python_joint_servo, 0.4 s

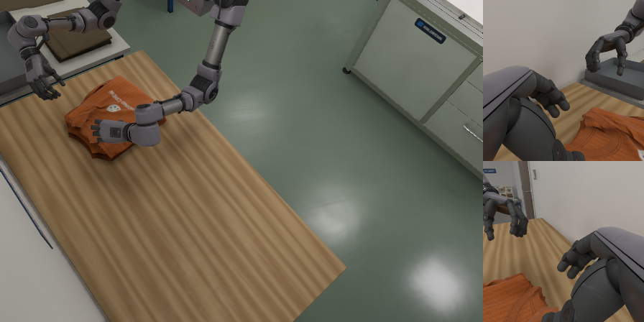R joints 29 7 83 65 -88 -18, 566 -117 222, -28 60 -75, 76 61 21, 55, tips 15 12 125, 24 82 125, 5 82 126, -14 81 121, -35 82 109. L joints 25 10 89 68 -89 -16, 544 136 222, -28 -60 -75, -76 61 -20, 54, tips 15 -12 124, 24 -82 125, 5 -82 125, -14 -82 122, -35 -82 110. Torso joints 559. Base. Camera 997 895 1362, -50 -24 -84, -63 76 16
right.servo_j([0.506, 0.120, 1.453, 1.132, -1.544, -0.313])
right.gripper.move(0.055)
right.move_thumb(0.015, 0.012, 0.125)
right.move_index(0.024, 0.082, 0.125)
right.move_middle(0.005, 0.082, 0.126)
right.move_ring(-0.014, 0.081, 0.121)
right.move_little(-0.035, 0.082, 0.109)
left.servo_j([0.442, 0.179, 1.546, 1.189, -1.553, -0.284])
left.gripper.move(0.054)
left.move_thumb(0.015, -0.012, 0.124)
left.move_index(0.024, -0.082, 0.125)
left.move_middle(0.005, -0.082, 0.125)
left.move_ring(-0.014, -0.082, 0.122)
left.move_little(-0.035, -0.082, 0.110)
torso.move(0.559)
base.move(0.000, 0.000, 0.000)

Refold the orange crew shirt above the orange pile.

right.servo_j([0.496, 0.085, 1.470, 1.059, -1.557, -0.438])
right.move_thumb(0.015, 0.011, 0.125)
right.move_index(0.023, 0.082, 0.125)
right.move_middle(0.005, 0.081, 0.126)
right.move_little(-0.036, 0.082, 0.109)
left.servo_j([0.435, 0.147, 1.559, 1.118, -1.563, -0.413])
left.move_thumb(0.015, -0.013, 0.124)
left.move_index(0.023, -0.082, 0.125)
left.move_ring(-0.013, -0.082, 0.122)
